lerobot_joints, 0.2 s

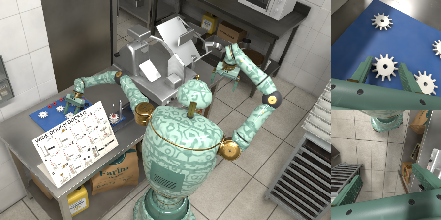R joints 158 22 -92 87 -91 142 -161, 338 -85 458, 0 0 -100, 0 100 0, 110. L joints 105 47 117 66 -136 -68 -66, 86 750 24, -67 2 -74, 3 100 0, 57. Torso joints 267. Base. Camera -979 -215 1498, 67 22 -71, 40 -91 11
{"right_j1.pos": 157.9, "right_j2.pos": 22.4, "right_j3.pos": -91.8, "right_j4.pos": 87.2, "right_j5.pos": -90.9, "right_j6.pos": 141.5, "right_j7.pos": -161.0, "right_grip.pos": 100, "left_j1.pos": 105.3, "left_j2.pos": 47.0, "left_j3.pos": 117.1, "left_j4.pos": 65.7, "left_j5.pos": -136.3, "left_j6.pos": -68.0, "left_j7.pos": -66.5, "left_grip.pos": 52, "t1.pos": 266.6, "forward.pos": 0.0, "left.pos": 0.0, "turn_left.pos": 0.0}

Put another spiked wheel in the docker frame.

{"right_j1.pos": 157.8, "right_j2.pos": 22.5, "right_j3.pos": -91.8, "right_j4.pos": 87.3, "right_j5.pos": -90.9, "right_j6.pos": 141.5, "right_j7.pos": -160.9, "right_grip.pos": 100, "left_j1.pos": 108.8, "left_j2.pos": 45.1, "left_j3.pos": 113.5, "left_j4.pos": 68.9, "left_j5.pos": -136.1, "left_j6.pos": -68.2, "left_j7.pos": -68.1, "left_grip.pos": 48, "t1.pos": 267.0, "forward.pos": 0.0, "left.pos": 0.0, "turn_left.pos": 0.0}
